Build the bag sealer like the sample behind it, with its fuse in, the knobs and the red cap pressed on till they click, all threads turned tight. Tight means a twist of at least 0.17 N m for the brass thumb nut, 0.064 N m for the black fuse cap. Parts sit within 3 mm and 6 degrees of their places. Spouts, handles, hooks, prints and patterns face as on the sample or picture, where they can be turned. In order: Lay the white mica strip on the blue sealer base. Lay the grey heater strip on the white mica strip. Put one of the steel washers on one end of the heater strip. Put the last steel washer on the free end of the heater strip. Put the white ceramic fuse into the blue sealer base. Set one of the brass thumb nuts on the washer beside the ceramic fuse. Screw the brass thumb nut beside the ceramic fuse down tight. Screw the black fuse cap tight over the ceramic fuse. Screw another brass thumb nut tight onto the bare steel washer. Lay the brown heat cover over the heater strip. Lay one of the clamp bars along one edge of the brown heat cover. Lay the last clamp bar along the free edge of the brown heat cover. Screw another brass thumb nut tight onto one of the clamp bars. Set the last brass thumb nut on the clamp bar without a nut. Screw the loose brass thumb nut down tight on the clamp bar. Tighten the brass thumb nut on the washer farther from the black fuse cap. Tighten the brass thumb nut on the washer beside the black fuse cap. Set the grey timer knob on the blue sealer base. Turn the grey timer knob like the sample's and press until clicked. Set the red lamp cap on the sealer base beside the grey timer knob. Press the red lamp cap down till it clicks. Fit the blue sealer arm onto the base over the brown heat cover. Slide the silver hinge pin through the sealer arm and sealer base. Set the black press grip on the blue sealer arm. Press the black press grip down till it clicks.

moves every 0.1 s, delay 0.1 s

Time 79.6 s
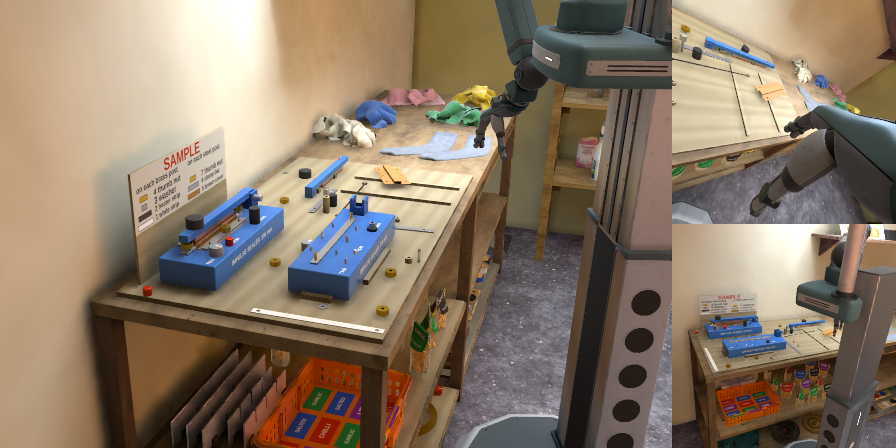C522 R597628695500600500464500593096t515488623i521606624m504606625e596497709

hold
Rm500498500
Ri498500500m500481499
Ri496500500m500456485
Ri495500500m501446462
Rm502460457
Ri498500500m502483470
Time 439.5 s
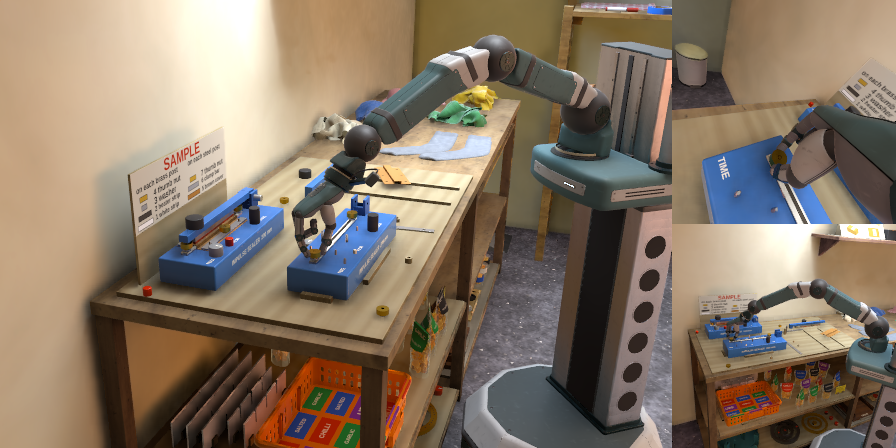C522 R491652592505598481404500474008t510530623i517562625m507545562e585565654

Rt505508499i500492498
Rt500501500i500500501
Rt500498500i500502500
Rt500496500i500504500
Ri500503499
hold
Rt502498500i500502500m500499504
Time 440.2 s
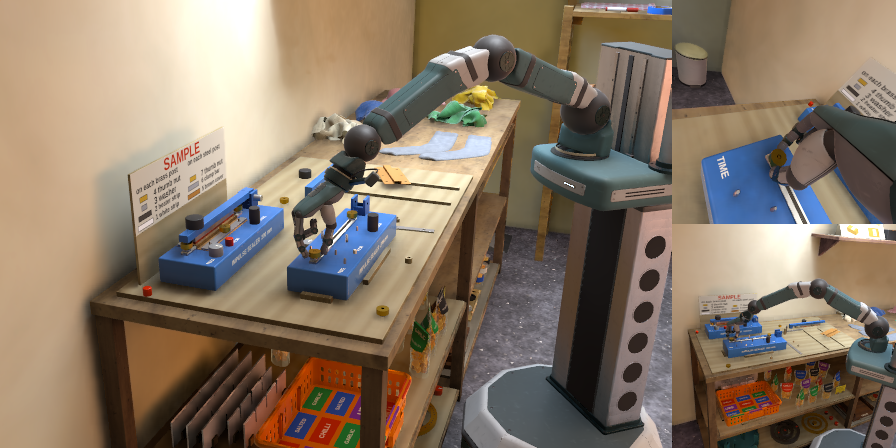C522 R491652593505598481404500474014t510527624i516566626m507545562e585565654

Rt503499500i499502500m500499506
Rt504499501m500500506
Rm499500506
Rm499500505
Rt501500500m500499504
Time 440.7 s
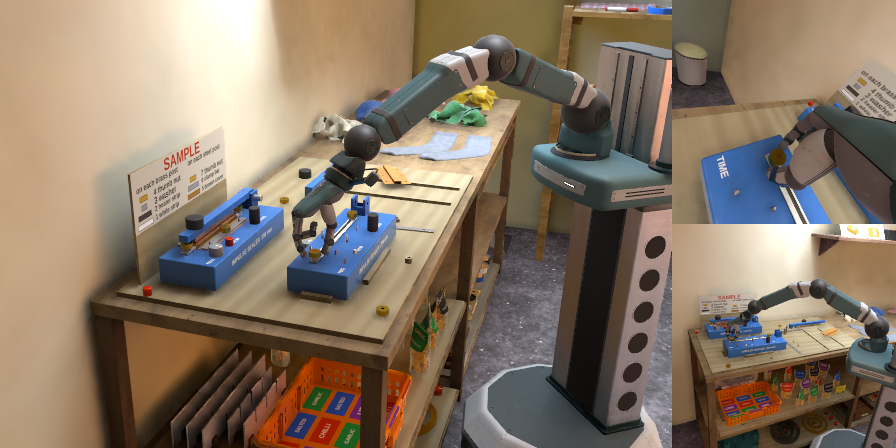C522 R491652593505598481403500474017t514525624i516569625m507544570e585565654

Rm500500502
Rt501497500i500503500m500500502
hold
hold
hold
R500497500
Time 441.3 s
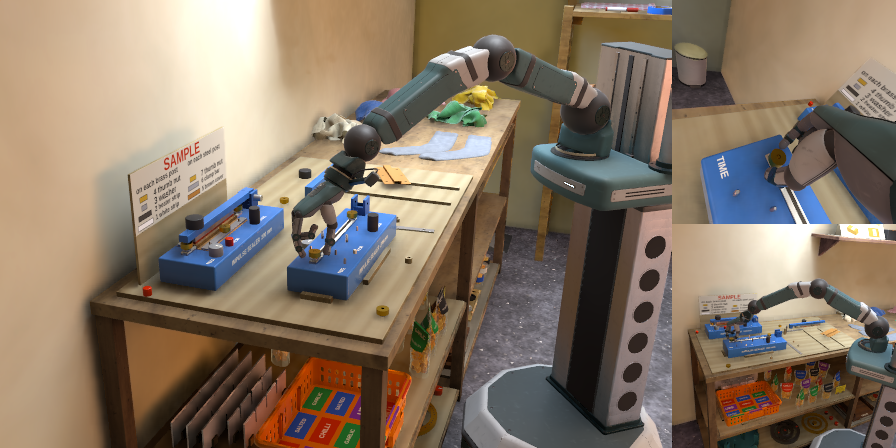C522 R491652593505598481403500474020t515522624i516572625m506544574e585565654

R500494500
R500489500
R500484500
R500485500
R500492501
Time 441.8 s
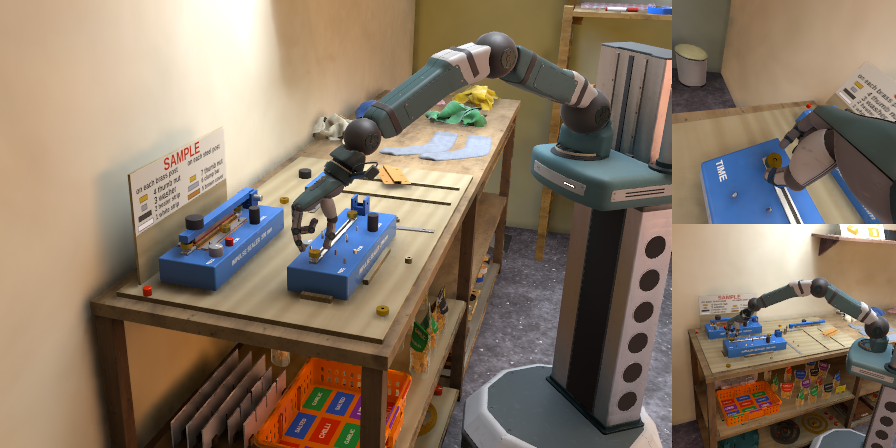C522 R491648593505598481403500474021t515522624i516572625m506544574e586563655

hold
R500500500
hold
R500494500
R500485500
R500483500
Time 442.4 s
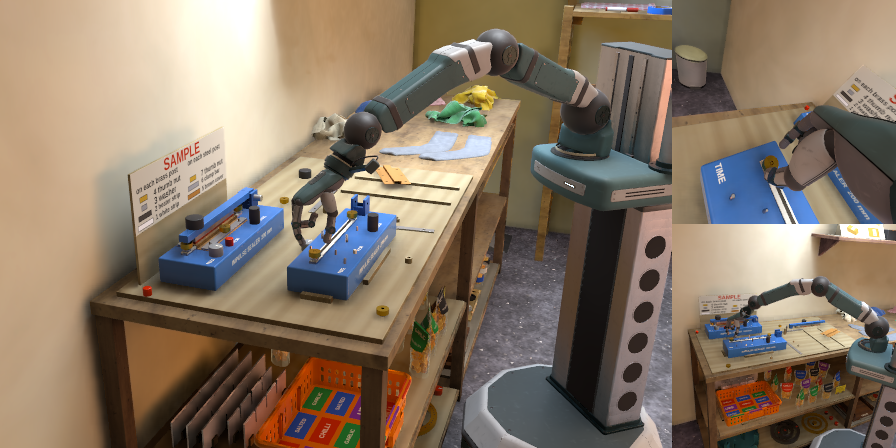C522 R491645593505598481403500474021t515522624i516572625m506544574e586562655

hold
hold
hold
hold
hold
Rt515506500i500508500m500499504
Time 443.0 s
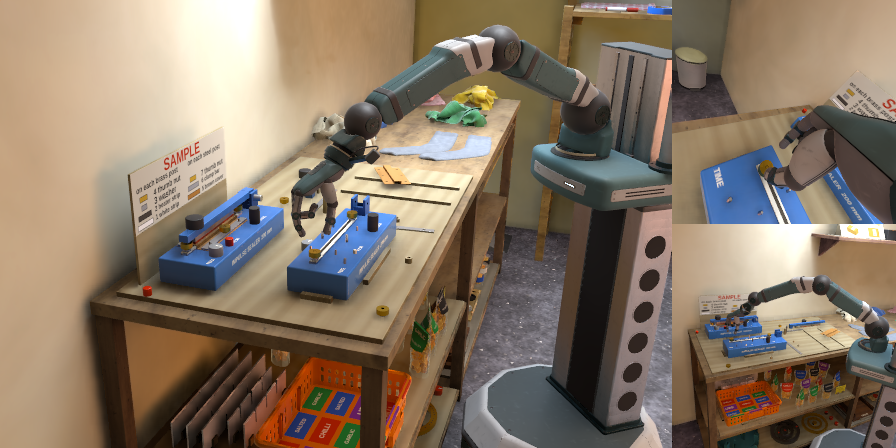C522 R491641593505598481403500474021t515522624i516572625m506544574e587560656

Rt540526492i501532497m499509530
Rt550546477i506557483m497552550
Rt535560461i509554476m498596530
Rt505558456i509533480m499593497
Rt488538471
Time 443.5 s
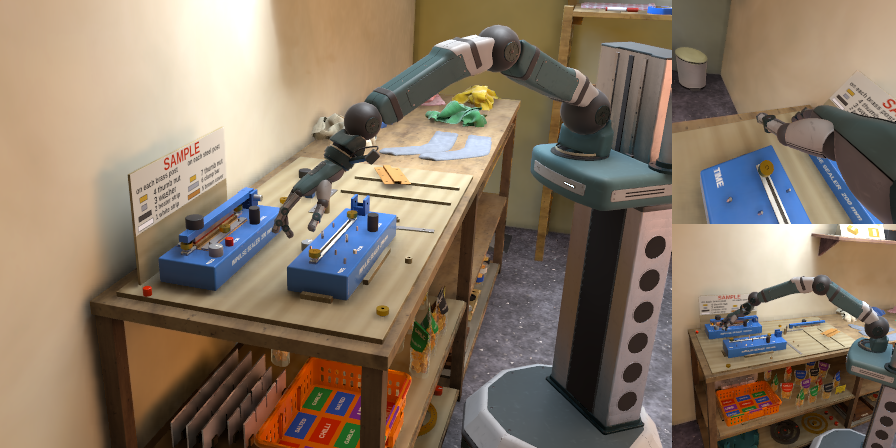C522 R491641593505598481403500474033t573575595i522632608m504616625e587560656

Rt487516489i503508493m501519487
Rt492503501i502501499m501500501
Rt494494509i502489510m500456520
Rt489486515i503482515m501406503
Rt481481515i502478515m501403455
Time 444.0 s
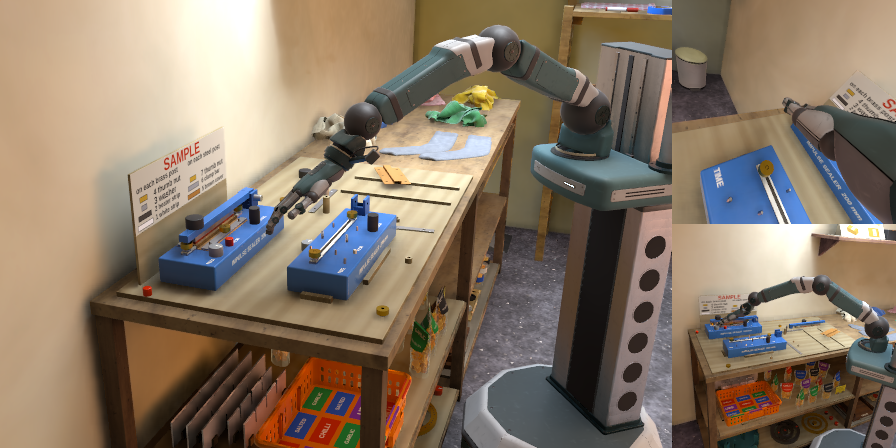C522 R491641593505598481403500474013t555598582i528634607m504619624e587560656

Rt481484509m500443438
Rt485491505i500490505
Rt494497500i500492504
Rt499497502m500500496
R501499502t500497500
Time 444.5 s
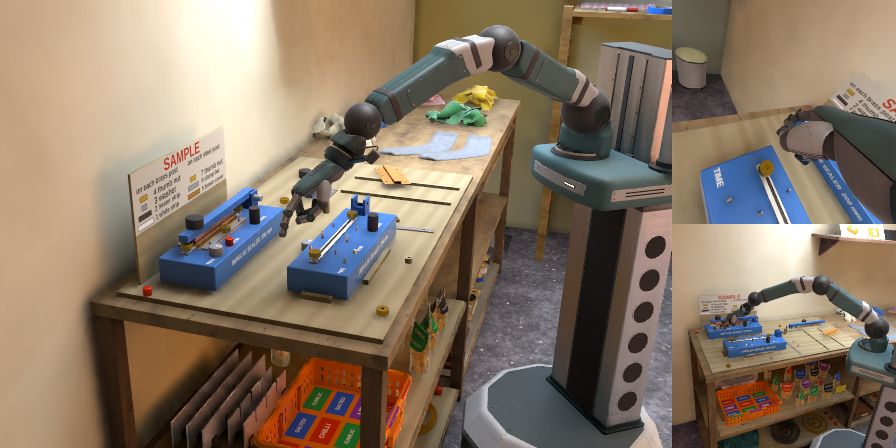C522 R491641593505598481403500474000t533581594i529612620m505540565e587560656

R505500514500501500500t500498500
R511501527501501500500t499499500
R516502539502501501500
R518503544503501501500
R519503548503502500500
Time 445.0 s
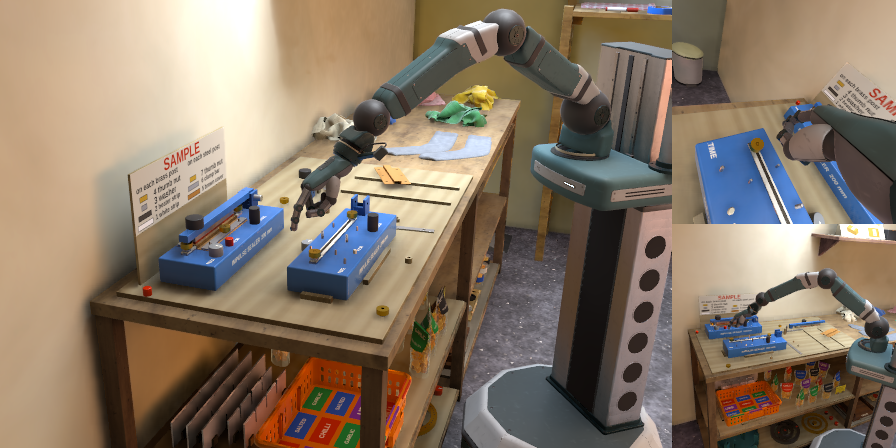C522 R496641605503598483403499475000t533578595i529610621m505540564e590552660

R519503548503502500500
R519504548503502500500
R519504548504502500500
R518503549504502500500
R518503549503503500500
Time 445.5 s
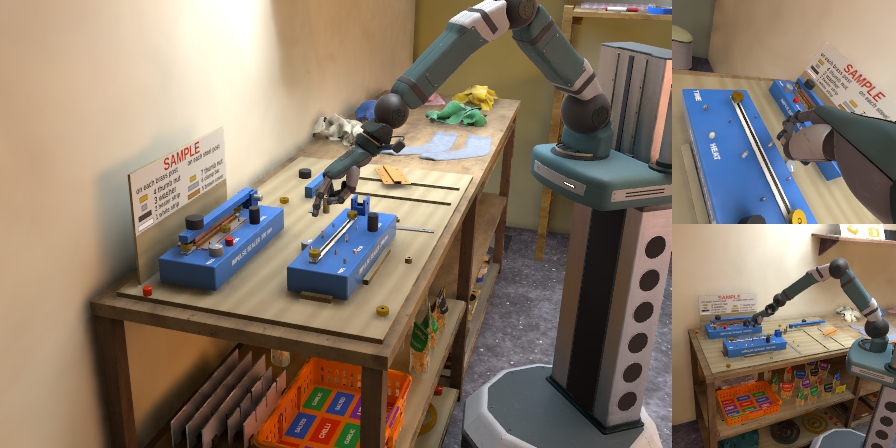C522 R506643630502599488402499479000t533578595i529610621m505540564e598540671

R519503549503504500500
R519503549503504500500
R518503549503504500500
R518504549503504500500
R518504549504504500500
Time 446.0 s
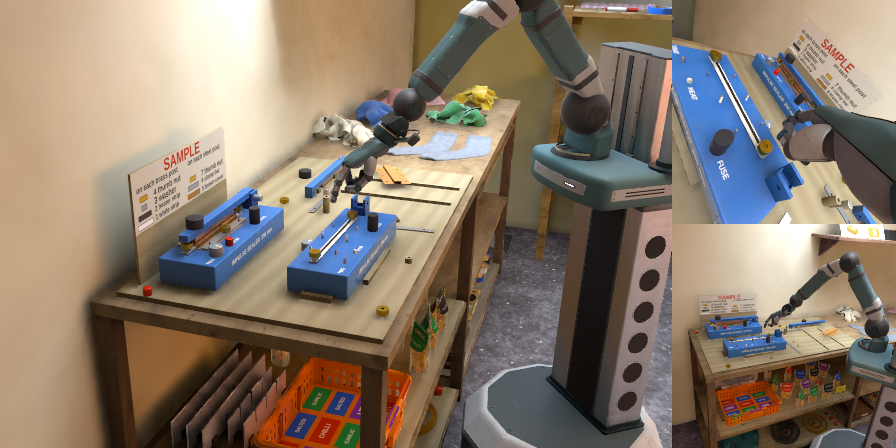C522 R516645656500600493401499486000t533578595i529610621m505540564e605532681

R519505549504505500500
R518509548503506499500
R517515545503506499500
R514526538503505499500
R510535529502503500500
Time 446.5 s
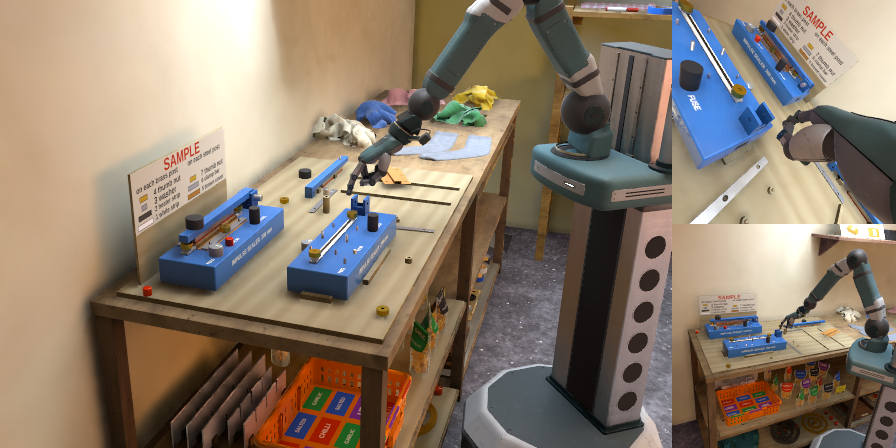C522 R526650680500600498400500496000t533578595i529610621m505540564e609528689

R505536517502502500500
R502530508
R501517503
R500506501
hold
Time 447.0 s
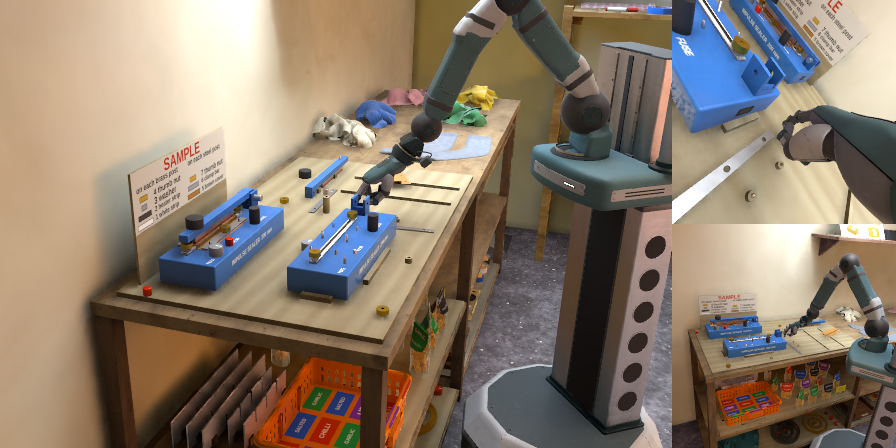C522 R528665686500600500400500498000t533578595i529610621m505540564e599535691

R500500500500500500500
R500501500
R500508500
R500514500
R499514500
R500510499
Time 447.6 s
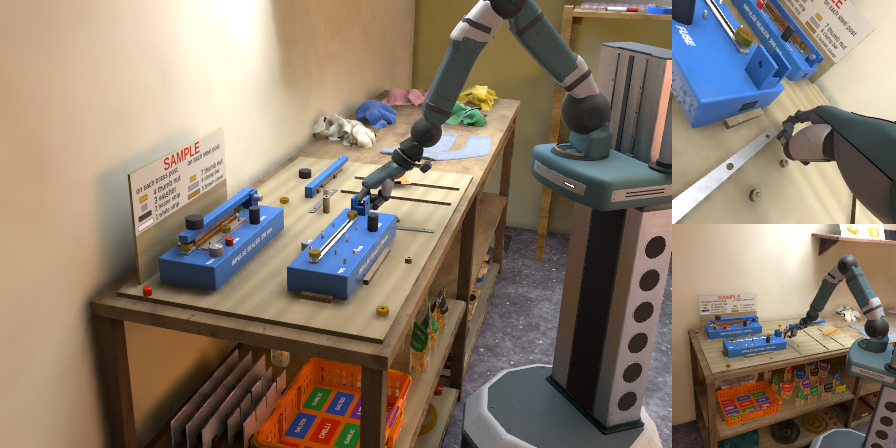C522 R528668686500600500400500498000t533578595i529610621m505540564e597537691

R504505499
R508502498500499500500
R510500498
R511500497
R513500497500499500500
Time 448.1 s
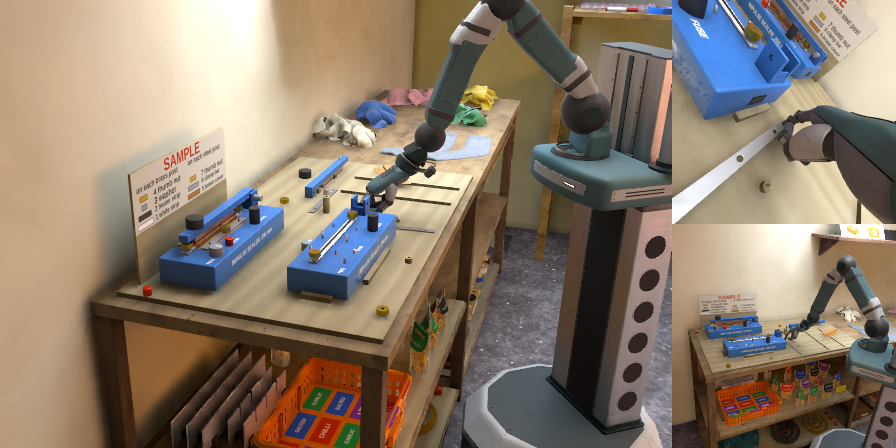C522 R531670685500600500400500497000t533578595i529610621m505540564e596538691

R512500497
R508500498i499500500
hold
hold
hold
R500496500
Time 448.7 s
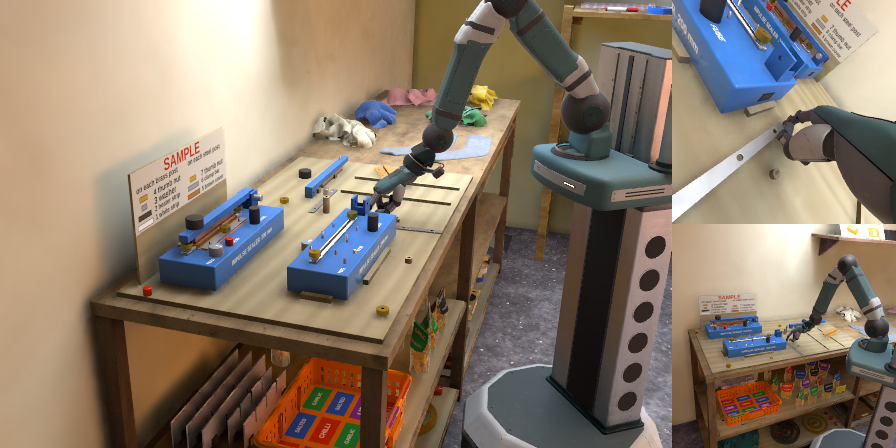C522 R535670684500600500400500496000t533578595i528610621m505540564e597536691

R500492500
R501485500
R500479500
R500477500
R500480500
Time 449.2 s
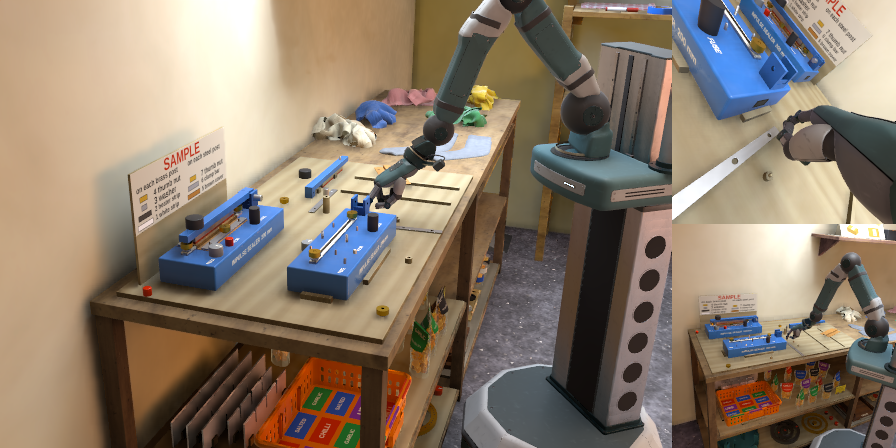C522 R535665684500600500400500496000t533578595i528610621m505540564e602533691

R500488500
hold
hold
hold
R500490500
